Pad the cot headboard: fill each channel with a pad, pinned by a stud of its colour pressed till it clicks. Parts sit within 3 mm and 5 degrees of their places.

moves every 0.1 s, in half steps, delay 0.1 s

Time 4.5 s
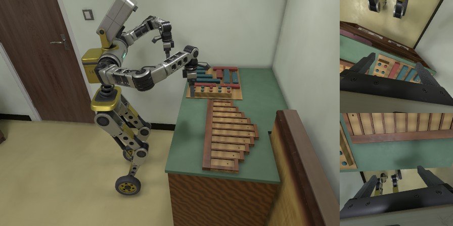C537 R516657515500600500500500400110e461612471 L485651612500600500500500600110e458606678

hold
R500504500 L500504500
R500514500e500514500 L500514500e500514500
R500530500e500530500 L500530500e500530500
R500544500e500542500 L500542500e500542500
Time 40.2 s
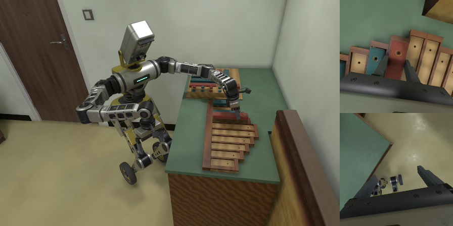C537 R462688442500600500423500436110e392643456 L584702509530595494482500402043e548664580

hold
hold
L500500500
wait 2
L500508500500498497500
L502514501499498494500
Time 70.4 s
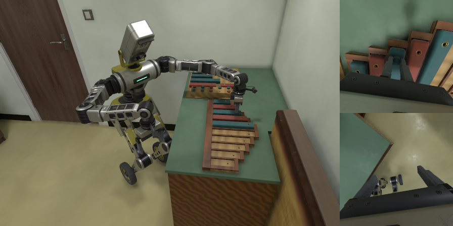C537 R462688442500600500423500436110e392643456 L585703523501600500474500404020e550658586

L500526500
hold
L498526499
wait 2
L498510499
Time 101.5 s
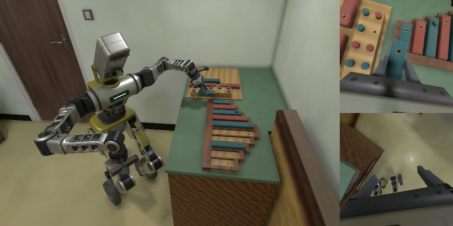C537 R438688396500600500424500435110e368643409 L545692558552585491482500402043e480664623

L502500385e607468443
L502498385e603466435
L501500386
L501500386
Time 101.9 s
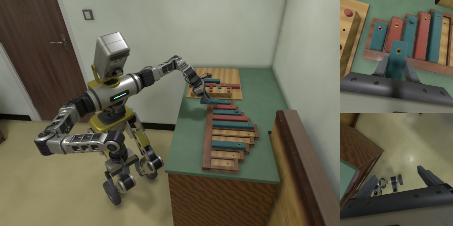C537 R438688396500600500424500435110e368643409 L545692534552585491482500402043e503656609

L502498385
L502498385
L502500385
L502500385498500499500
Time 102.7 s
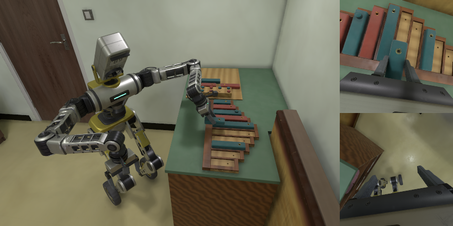C537 R438688396500600500424500435110e368643409 L546692485552585491483500402043e525645562

L502500385e499494388
L502500385e489494387
L502500385
L503498386
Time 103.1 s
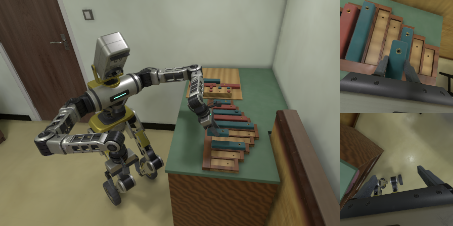C537 R438688396500600500424500435110e368643409 L546692460552585491483500401043e523644537

L503500386
L503506393
L504516404
L503528427
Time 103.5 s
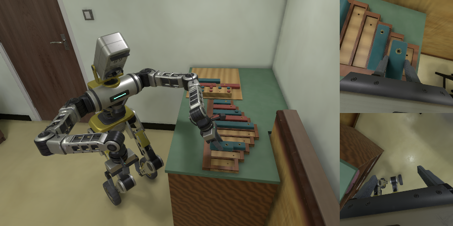C537 R438688396500600500424500435110e368642409 L547694438552585491483500402043e513647515

L502538450
L503536474
L503528490
L503516500
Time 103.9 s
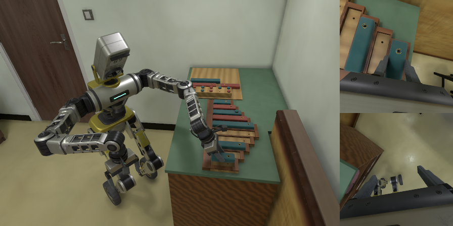C537 R438688396500600500424500435110e368642409 L547701431552585491482500402043e508651507

hold
L502502501
hold
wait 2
L500508500501498493500
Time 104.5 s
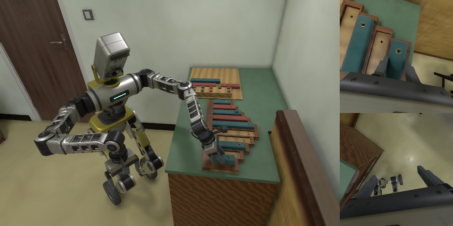C537 R438688396500600500424500435110e368643409 L547702431552585491482500402043e508651507

L500516500497498487500
L499518502498498490500
L500514503
L497510500
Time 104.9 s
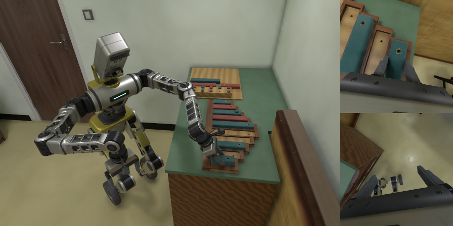C537 R438688396500600500424500435110e368643409 L547705431557581491484500401043e508653508

L496506499500500503500
L497510500502500507500
L500514500501500511500
L500512500501500508500
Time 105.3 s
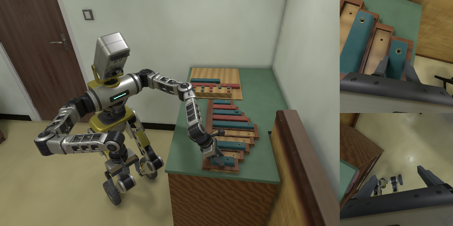C537 R438688396500600500424500435110e368642409 L547707431555583491484500401043e508654507

hold
hold
L498508499502500501510
L498508499502500501504
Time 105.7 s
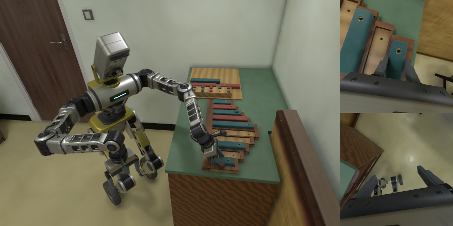C537 R438688396500600500424500435110e368643409 L547707431553585491484500401043e507654507

L500506500
L502496501
L502484501
L500470500
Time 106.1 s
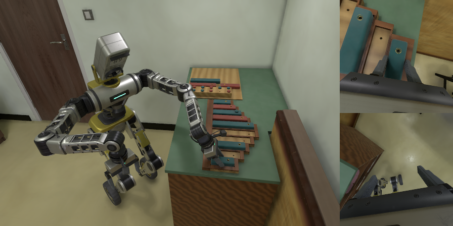C537 R438688396500600500424500435110e368643409 L547707431552585492484501401047e507653506

L499460504
L496446523499500502500
L495436547500500503500
L492450579502498507500
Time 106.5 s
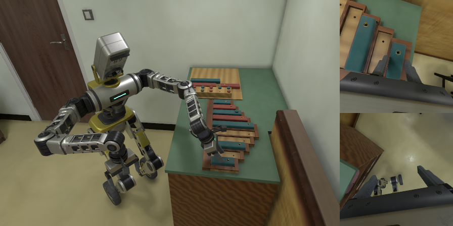C537 R438688396500600500424500435110e368642409 L546697434552585491484500401047e512648512

L488474602502498510500
L488492615503498513500
L486500618503498513500
L484502617503498513500e530498611
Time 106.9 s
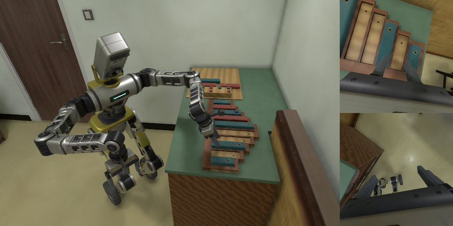C537 R438688396500600500424500435110e368643409 L544692455546588493485500401047e522645534

L483502618503498513500e520496610
L486502618503498515500
L486504618503498515500
L486502618503498513500
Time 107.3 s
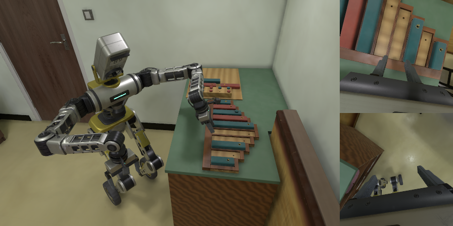C537 R438688396500600500424500435110e368643409 L540692480538592494486500401047e525646558

L484502617503498513500
L484502617504498514500
L484502617504498514500
L483502618503498513500
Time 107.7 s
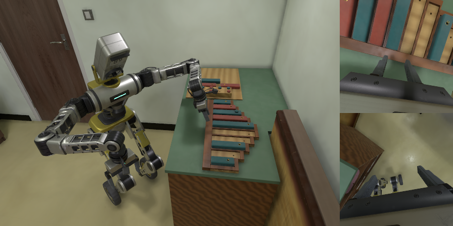C537 R438688396500600500424500435110e368643409 L537693504530595496487500401047e521649581

L484502619503496513500
L486502618503498513500
L484502617503498513500
L484502617503498513500
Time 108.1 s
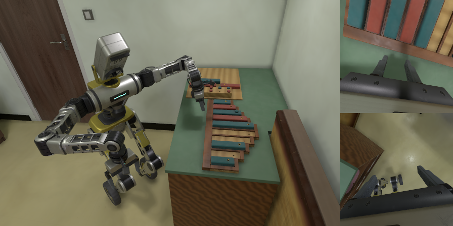C537 R438688396500600500424500435110e368643409 L534693529521598497488500401047e508654603

L485502615503498513500e421530577
L485500615503498513500e421532564
L484502614501498514500e416526558
L484502614501498514500e410498555
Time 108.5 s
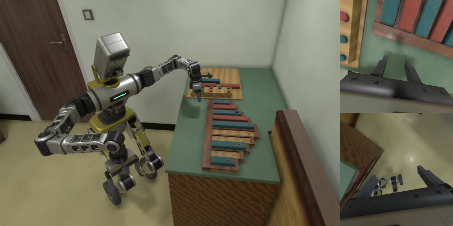C537 R438688396500600500424500435110e368642409 L531693554513599499489500401047e491660618

L485502615503498513500e411472548
L485500609504498511500e414460541
L487500601502498510500e420450527
L491506583501498508500e439454517
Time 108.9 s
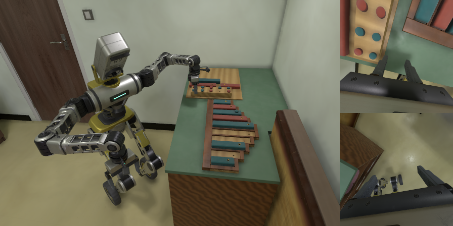C537 R438688396500600500424500435110e368643409 L527693577504600500491500400047e472652627

L492512566e457474508
L494516542500500503500e472492505
L495518525e485504503
L500512510e494500501
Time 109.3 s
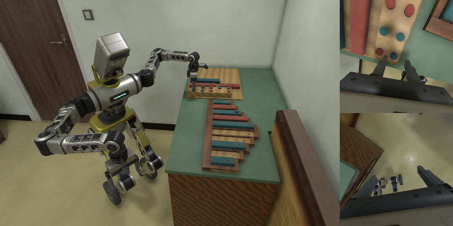C537 R438688396500600500424500435110e368643409 L526696590500600500491500400047e465649628

hold
hold
hold
L500502500
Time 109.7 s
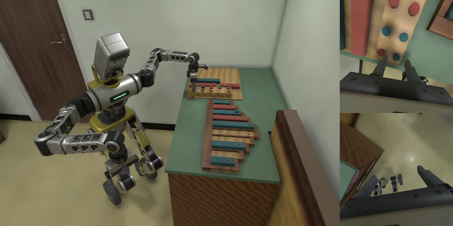C537 R438688396500600500424500435110e368643409 L526697591500600500491500400047e465649628

hold
hold
hold
L500508500500500500490
L501516498
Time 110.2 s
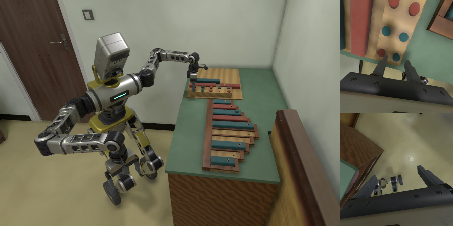C537 R438688396500600500424500435110e368643409 L526698591500600500491500400041e465649628

L501520498
L500518500
L500514500
L500508500
